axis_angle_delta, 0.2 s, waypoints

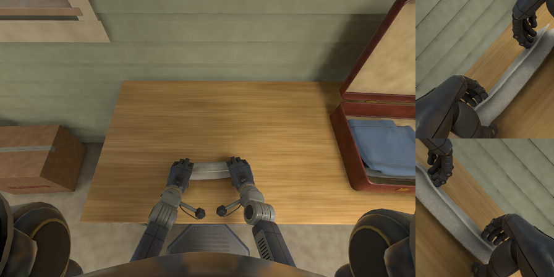R 363 -94 827, 38 1 -92, 88 29 37, 49, tips 15 15 124, 21 79 125, 4 81 125, -13 78 122, -27 80 110. L 352 88 827, 38 1 -92, -89 25 -37, 49, tips 14 -16 124, 21 -79 125, 4 -80 125, -12 -79 122, -27 -80 109. Base. Head 1 60. Camera 96 1 1561, 50 1 -87, 2 -100 0

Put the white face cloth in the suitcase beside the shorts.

right position: -0.2 0.0 -0.3; rotation: 0.03 -1.00 0.01 1.7; gripper: 2.3; thumb: 0.2 2.1 -0.4; index: -0.1 -1.1 -0.1; middle: 0.1 -0.6 -0.1; ring: 0.0 -0.4 0.0; little: 0.0 -0.3 0.0
left position: -0.2 0.1 -0.2; rotation: 0.02 -1.00 0.01 1.5; gripper: 4.2; thumb: 0.2 -0.8 -0.1; index: 0.0 0.4 -0.1; middle: 0.0 0.3 0.0; ring: 0.0 0.4 0.0; little: 0.0 0.4 0.0
head: 0.1 -0.1
